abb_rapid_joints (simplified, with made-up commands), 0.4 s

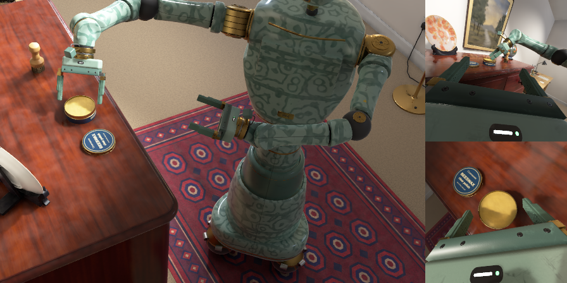R joints 123 78 -107 66 -95 79 132, 525 -605 59, 64 13 -76, 20 -98 0, 110. L joints 83 1 -89 71 -137 -24 -129, 488 -247 88, 8 -97 22, -100 -8 -1, 110. Torso joints 440. Camera 1661 29 1280, -66 -12 -74, -27 96 8
T_ROB_R: MoveAbsJ [123.1,77.7,-107.3,65.7,-94.6,78.5,132.0], v10, fine, tool0;
T_ROB_R: g_MoveTo 110.0;
T_ROB_L: MoveAbsJ [83.3,0.8,-88.9,71.2,-137.1,-24.4,-129.3], v10, fine, tool0;
T_ROB_L: g_MoveTo 109.9;
Set_torso [440.2];

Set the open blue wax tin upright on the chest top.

T_ROB_R: MoveAbsJ [133.6,81.9,-104.5,69.2,-106.2,94.4,128.0], v200, fine, tool0;
